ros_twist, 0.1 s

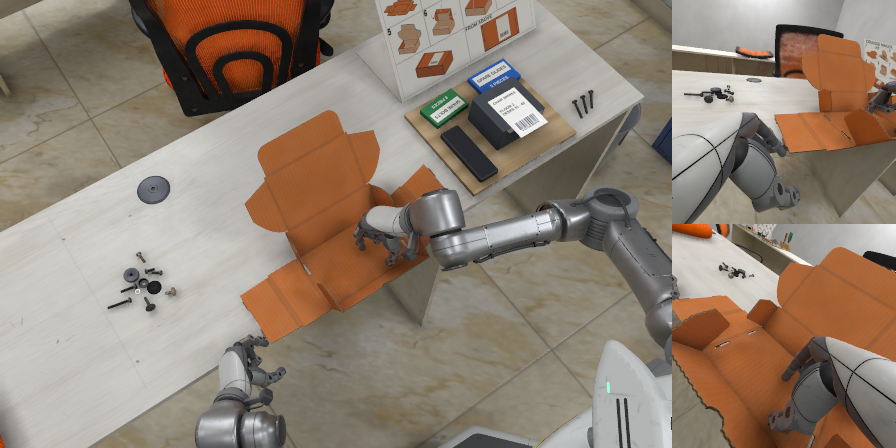R 610 -4 20, -11 13 -98, 92 39 -5, 31, tips 13 18 134, 16 82 136, 7 47 80, -11 43 71. L 533 284 0, 4 -67 -74, -100 -6 -1, 31, tips 13 -18 134, 16 -83 136, 7 -47 80, -11 -43 71. Base. Camera 120 372 1302, 41 -24 -88, -52 -86 -1

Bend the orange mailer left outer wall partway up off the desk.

right_twist: {linear: {x: 0.000, y: 0.000, z: 0.000}, angular: {x: 0.00, y: 0.00, z: 0.00}}
right_gripper: {position: 0.035}
right_thumb: {thumb_x: 0.000, thumb_y: 0.000, thumb_z: 0.000}
right_index: {index_x: 0.000, index_y: 0.000, index_z: 0.000}
right_middle: {middle_x: 0.000, middle_y: 0.000, middle_z: 0.000}
right_ring: {ring_x: 0.000, ring_y: 0.000, ring_z: 0.000}
left_twist: {linear: {x: 0.013, y: -0.043, z: 0.004}, angular: {x: 0.00, y: 0.00, z: 0.00}}
left_gripper: {position: 0.031}
left_thumb: {thumb_x: 0.000, thumb_y: 0.000, thumb_z: 0.000}
left_index: {index_x: 0.000, index_y: 0.000, index_z: 0.000}
left_middle: {middle_x: 0.000, middle_y: 0.000, middle_z: 0.000}
left_ring: {ring_x: 0.000, ring_y: 0.000, ring_z: 0.000}
cmd_vel: {linear: {x: 0.000, y: 0.000}, angular: {z: 0.00}}
